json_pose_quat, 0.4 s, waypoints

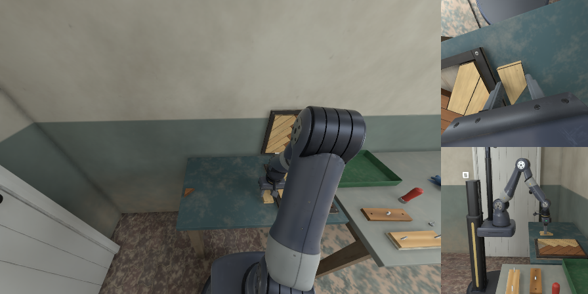R 418 -105 62, 0 0 -100, -1 100 0, 48. Base. Camera 25 150 733, 75 -3 -66, -4 -100 0
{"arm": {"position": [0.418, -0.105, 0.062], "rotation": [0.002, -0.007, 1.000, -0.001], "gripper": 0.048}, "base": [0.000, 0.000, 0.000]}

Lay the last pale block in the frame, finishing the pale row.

{"arm": {"position": [0.410, -0.143, 0.082], "rotation": [-0.002, -0.260, 0.966, -0.001], "gripper": 0.037}}
